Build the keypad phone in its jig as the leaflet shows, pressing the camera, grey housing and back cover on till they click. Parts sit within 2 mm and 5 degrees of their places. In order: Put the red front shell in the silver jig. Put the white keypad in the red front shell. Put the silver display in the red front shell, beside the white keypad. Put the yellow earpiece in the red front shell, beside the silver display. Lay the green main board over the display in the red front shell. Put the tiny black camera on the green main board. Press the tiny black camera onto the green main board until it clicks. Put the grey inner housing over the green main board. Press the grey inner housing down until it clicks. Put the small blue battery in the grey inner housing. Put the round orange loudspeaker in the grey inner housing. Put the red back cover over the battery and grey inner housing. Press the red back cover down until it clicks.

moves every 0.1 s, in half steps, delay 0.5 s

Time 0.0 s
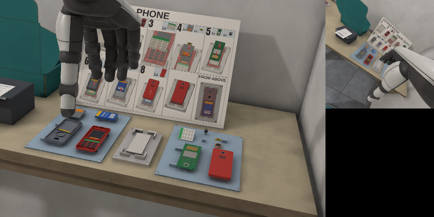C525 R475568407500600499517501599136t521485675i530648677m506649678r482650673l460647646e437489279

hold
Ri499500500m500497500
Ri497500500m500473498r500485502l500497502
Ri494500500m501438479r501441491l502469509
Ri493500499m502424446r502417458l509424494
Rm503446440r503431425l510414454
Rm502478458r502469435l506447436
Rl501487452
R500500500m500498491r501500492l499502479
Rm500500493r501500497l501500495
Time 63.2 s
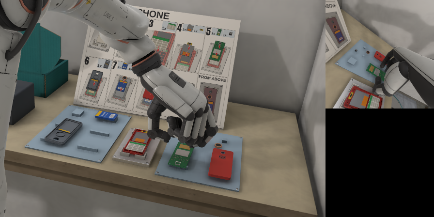C525 R520616446501600498597498475023t524535654i524598656m508562605r486557593l470556584e459517356

hold
R508508498
R514518497502500499500
R514524497
R510520497
R505512497502500499500
R502506499
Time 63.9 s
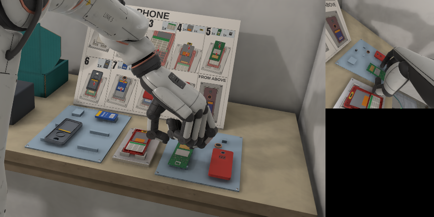C525 R520616446501600498597499475025t524534655i524599656m508562605r486557594l470556585e459517357

hold
hold
hold
Rt501506500i501495500
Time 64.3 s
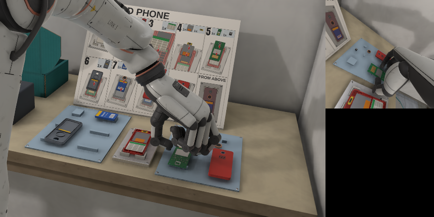C525 R523621445501600499597499475025t524534655i524599656m508562605r486557594l470556585e460518358

hold
Ri500495500
Rt500502500i500495500
Rt499498499i500498499m500500499r500500499l500500499
Rt499499499m500500496r500501496l500500497
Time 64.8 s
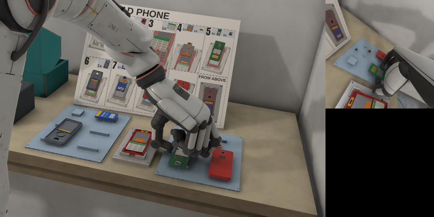C525 R523622445501600500597498475025t524534655i524599656m508562605r486557594l470556585e460518358

R499496498t500501499i500498499m500500496r500500496l500500496
R499490498i500498500m500500496r500500496
R501486497m500500496r500501496l501501497
R501488497t500502500i500498500
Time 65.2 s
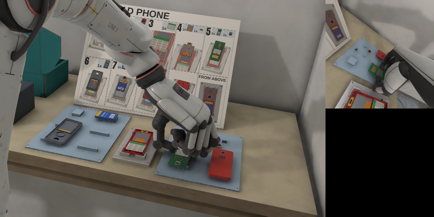C525 R523622445502600500597498475017t524539655i524594657m508561605r486557594l470556585e460518358

R500490500m500501497l500501498
Ri500498499
Ri500497499
hold
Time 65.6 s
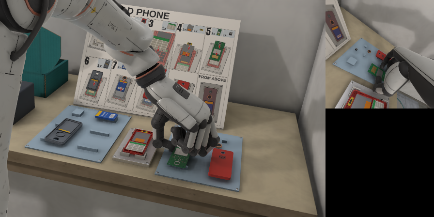C525 R523621445501600499597498475017t524539654i524593656m509561600r486557589l470556581e460518357

hold
R497484499500492500500
R491466500500484500500
R485444501500466500500
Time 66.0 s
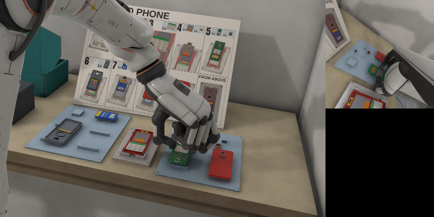C525 R523619446501600499597498475017t524539654i524592656m509562597r486558587l469557578e460518357

R479438502500448500500
R477452502502436499500
R479476502502428499500
R481492503500424500500
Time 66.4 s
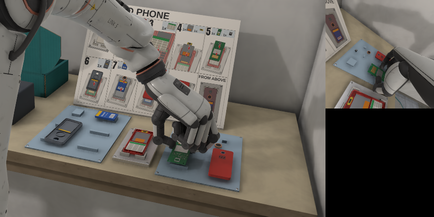C525 R523618446501600499597498477017t524539654i524592656m509562597r486558587l469557578e459517356

R483496502500426500500
R485498501503436501500
R487498500503446501500
R489500501503454501500
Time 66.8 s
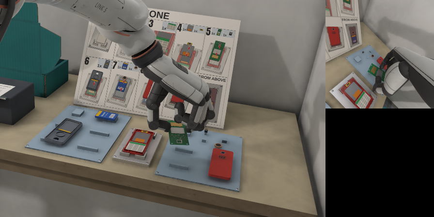C525 R518607447502600500598498520017t524539654i524592656m509562597r486558587l469557578e454513339

R491500500503456501500
R492500502501458502500
R492500502501458502500
R492500502501458502500
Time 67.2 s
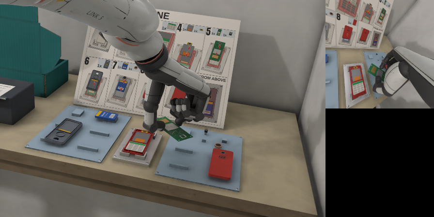C525 R515606448502600500575498566017t524539654i524592656m509562597r486558587l469557578e452512331

R491500500501458502500
R489500501501458502500
R489500501502456504500
R490500503502452504500
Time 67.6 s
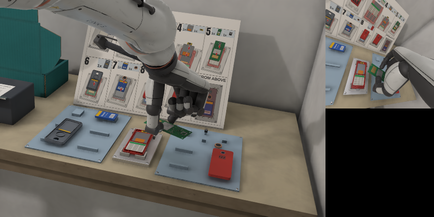C525 R512606448502600501549498587017t524539654i524592656m509562597r486558587l469557578e452512330

R488500503501448502500
R486500503499442503500
R484502503499434503500
R484502503499426503500
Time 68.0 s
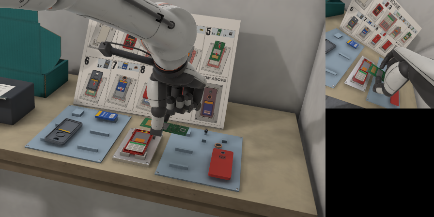C525 R511606449502600501523498597017t524539654i524592656m509562597r486558587l469557578e453512331

R482502504499424503500
R484502503497426504500
R482504504497424504500
R480508505497422504500
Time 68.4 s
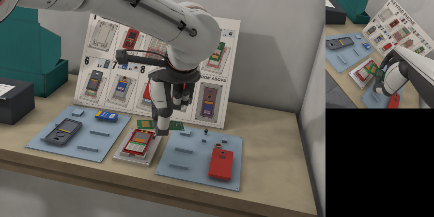C525 R507606449501600502477498597017t524539654i524592656m509562597r486558587l469557578e460513340

R478526504496430502500
R478546504496442502500
R482550504496460502500
R486540503497478504500
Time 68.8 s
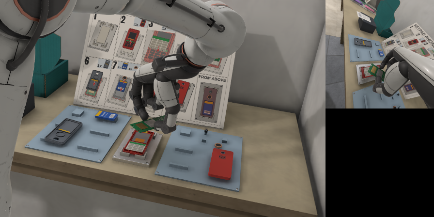C525 R504606451501600503428498569017t524539654i524592656m509562597r486558587l469557578e470518353

R491524500
R496510497498498501500
hold
R499500498
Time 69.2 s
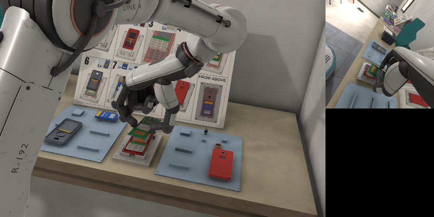C525 R499613452499600503404499527017t524539654i524592656m509562597r486558587l469557578e476524365

hold
hold
hold
R500504500501500502500
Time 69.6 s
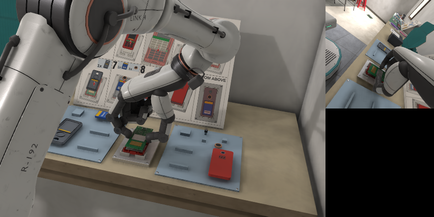C525 R498617452498600501402498520017t524539654i524592656m509562597r486558587l469557578e477526367

R500508500
R500508500
R499504498
hold
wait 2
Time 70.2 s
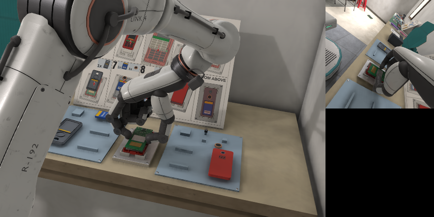C525 R497619452497600501402497520017t524539654i524592656m509562597r486558587l469557578e477526368

R501498497498500501500
hold
hold
R501500497499500498500
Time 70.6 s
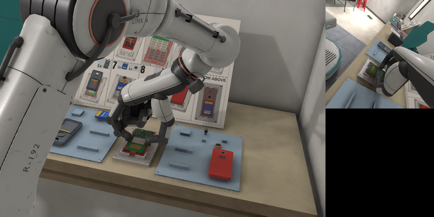C525 R497619453497600501402497520017t524539654i524592656m509562597r486558587l469557578e478526368

hold
hold
hold
Rt500501500i500499500
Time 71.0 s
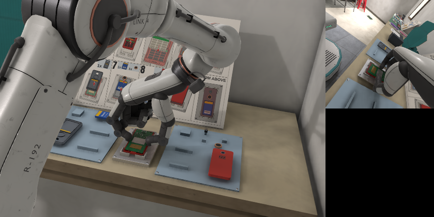C525 R498619452497600500402497520017t524539654i524592656m509562597r486558587l469557578e478527368

Rt500499500i500499500
Ri500501500
Rt500498500i500502500
Rt500497500i500503500
R499500498t500496500i500504500
Ri499504500
Rt500497500
Ri499502501
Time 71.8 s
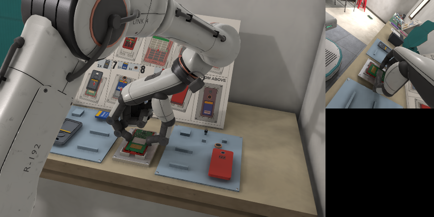C525 R498619452497600500402498520018t524538654i524592656m509562597r486558587l469557578e478527368

Ri500500501
R499494498t499498501i500499500
R501484497
R506478499t500500501i500500499m500500501r500500501l500500501
